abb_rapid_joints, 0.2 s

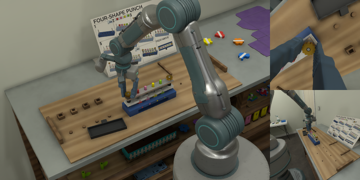R joints -3 24 113 1 43 65, 516 29 113, -1 1 -100, 88 47 0, 28. Torso joints 191. Base. Camera -482 761 1174, 60 -47 -65, -64 -77 -4
MoveAbsJ [-3.2,24.2,113.1,0.6,42.9,64.6], vmax, fine, tool0;
g_MoveTo 27.8;
Set_torso [190.8];
Set_base [0.0,0.0,0.0];

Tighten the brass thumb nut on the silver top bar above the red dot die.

MoveAbsJ [-2.5,24.2,113.1,-0.2,42.5,94.8], vmax, fine, tool0;
g_MoveTo 0.0;
Set_base [0.1,0.0,0.0];
